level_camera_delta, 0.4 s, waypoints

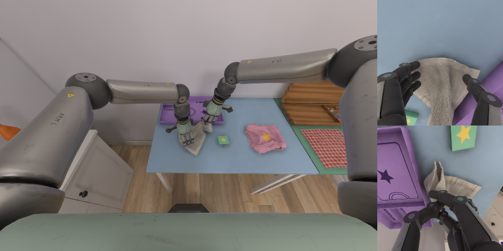R 99 541 461, -26 97 0, -1 0 -100, 0, tips 0 0 140, 23 -13 140, 0 11 151, -23 -13 140. L -23 622 405, 3 100 0, -40 1 92, 86, tips 0 56 145, 23 -48 146, 0 -48 146, -23 -48 146. Base. Head 0 52. Camera 1443, 0 79 62, 100 0 0

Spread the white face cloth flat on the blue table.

R500500500500500500500t500512492i500500500m500474488r500500500 L500497497499496500479t500487500i500509500m500509500r500509500 B500500500
